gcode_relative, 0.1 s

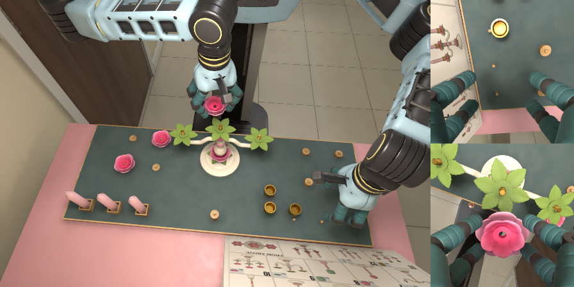R 414 -43 215, 0 0 -100, 38 -92 0, 41, tips 19 -28 131, 19 29 131, -19 28 131, -19 -28 131. L 598 243 137, 0 0 -100, -100 9 0, 56, tips 19 36 131, 19 -36 131, -19 -36 131, -19 36 131. Base. Camera 783 -6 696, -48 -5 -87, -9 100 -1

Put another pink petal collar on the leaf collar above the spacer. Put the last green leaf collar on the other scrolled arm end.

T1 G91 G1 X7.1 Y2.5 Z-0.5 A0.0 B0.0 C0.0 S26.4
T2 G91 G1 X0.0 Y0.0 Z0.0 A0.0 B0.0 C0.0 S56.8
